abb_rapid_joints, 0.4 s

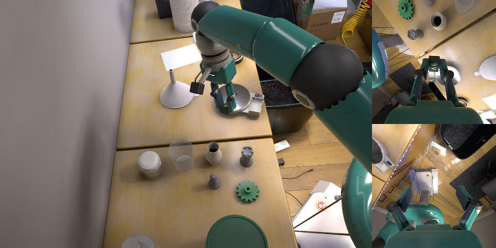R joints -10 28 79 -20 78 16, 524 -197 224, 0 0 -100, 0 -100 0, 96. L joints -8 46 65 -21 88 114, 543 188 145, -24 7 -97, 96 16 -23, 25. Torso joints 538. Camera 244 546 735, 47 -34 -82, -72 -68 -13
T_ROB_R: MoveAbsJ [-10.3,27.9,78.9,-20.2,77.7,15.5], vmax, fine, tool0;
T_ROB_R: g_MoveTo 96.0;
T_ROB_L: MoveAbsJ [-8.3,45.7,65.2,-21.0,87.7,114.1], vmax, fine, tool0;
T_ROB_L: g_MoveTo 24.9;
Set_torso [538.2];

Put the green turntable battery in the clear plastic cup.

T_ROB_L: MoveAbsJ [-6.8,41.2,72.9,-37.9,81.0,109.0], vmax, fine, tool0;
T_ROB_L: g_MoveTo 0.1;
